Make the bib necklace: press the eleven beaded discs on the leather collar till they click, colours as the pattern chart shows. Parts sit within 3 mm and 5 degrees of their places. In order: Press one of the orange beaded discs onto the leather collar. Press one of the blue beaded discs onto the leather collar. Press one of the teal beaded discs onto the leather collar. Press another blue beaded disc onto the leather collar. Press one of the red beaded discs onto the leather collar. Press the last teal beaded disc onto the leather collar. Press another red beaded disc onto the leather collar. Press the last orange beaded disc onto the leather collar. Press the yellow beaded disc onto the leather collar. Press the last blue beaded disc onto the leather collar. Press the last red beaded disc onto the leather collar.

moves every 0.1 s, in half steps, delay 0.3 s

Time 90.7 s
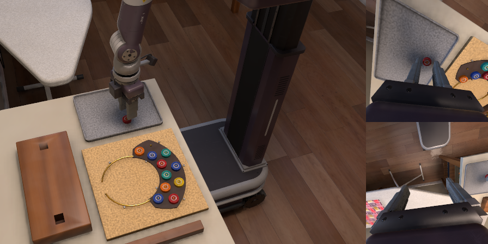C549 R475678541499600500535500406094e487552547 L480726450501600500558499418031e503604460

hold
L501500502
L502510499
L502518499
L502520499
L500516500
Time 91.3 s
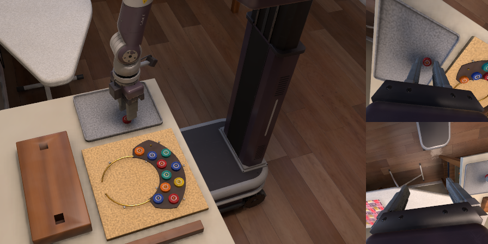C549 R475678541499600500535500406094e487552547 L480727450500600500558500418031e503604460

L501512502
L501508502
hold
hold
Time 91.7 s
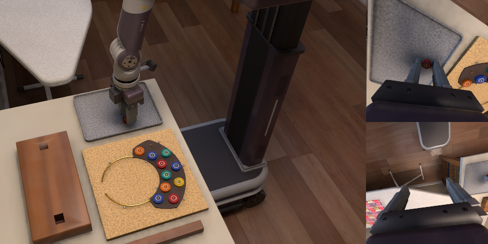C549 R475678541499600500535500406094e487552547 L480732450501600500558500418031e502609459

hold
hold
hold
L503500500
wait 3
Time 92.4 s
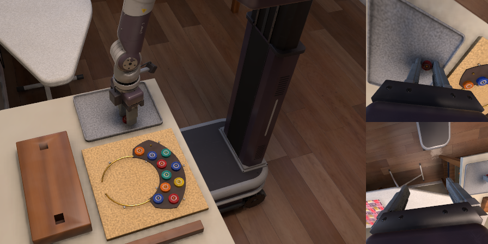C549 R475678541499600500535500406094e487552547 L480732450500600500558500418031e502610459

L501498502500500500469
hold
hold
hold
L503488500
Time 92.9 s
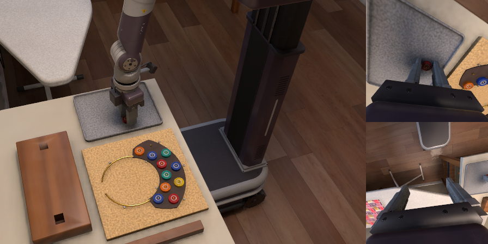C549 R475678541499600500535500406094e487552547 L480733449500600500558500418024e502610459

L503472500
L511454488501494502500
L527438466500484500500
L544444441500474500500
L561466421500472500500
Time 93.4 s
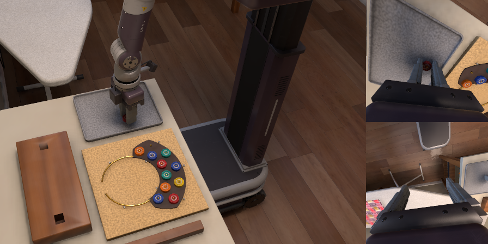C549 R475678541499600500535500406094e487552547 L480730449500600500558500418024e503607459

L564492418500472497500
L553506427500472497500
L541514446499476498500
L527516466497484500500
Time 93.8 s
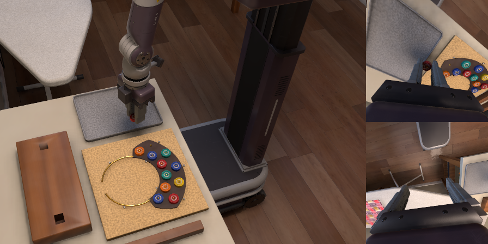C549 R475678541499600500535500406094e487552547 L488720439499600500569501428024e509597451

L515514484497492500500
L508510493
L503506500500498500500
hold
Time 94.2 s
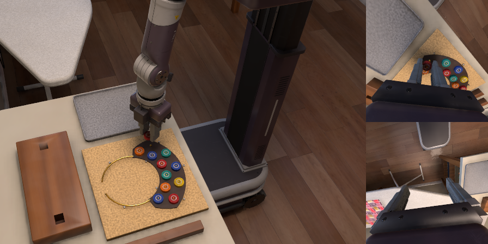C549 R475678540499600500535500406094e487552547 L496723427500600500580500440024e515599442

L501500502
hold
hold
L503510503
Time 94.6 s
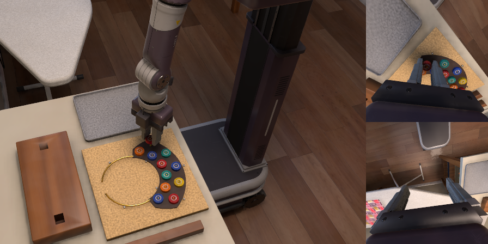C549 R475678541499600500535500406094e487552547 L497724426500600500581500441024e515601441

L505524503
L504524502
L500516500
L501512502
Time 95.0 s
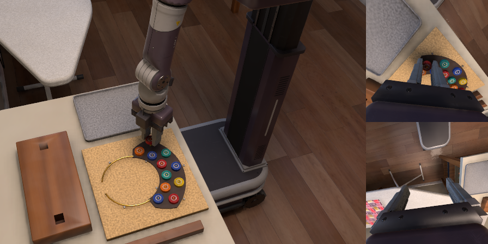C549 R475678541499600500535500406094e487552547 L497726426500600500581500441024e515604441

L501512502
hold
hold
hold
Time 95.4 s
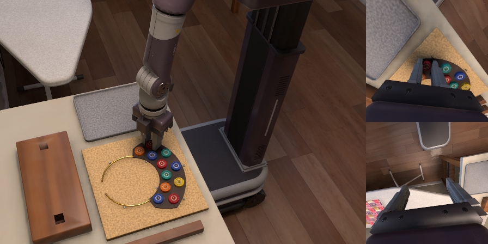C549 R475678541499600500535500406094e487552547 L497730426500600500581500441024e515606441

L501506502500500500515
L501504502500500500508
L501498502
L501492502
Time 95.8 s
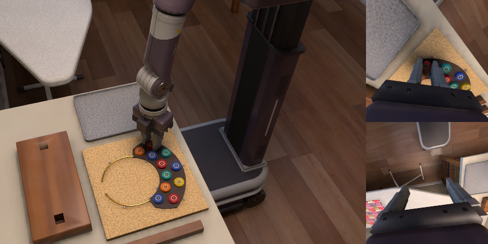C549 R475678541499600500535500406094e487553547 L497730426500600500581500442025e515607441

L503478503
L503460503
L507438508
L515426514
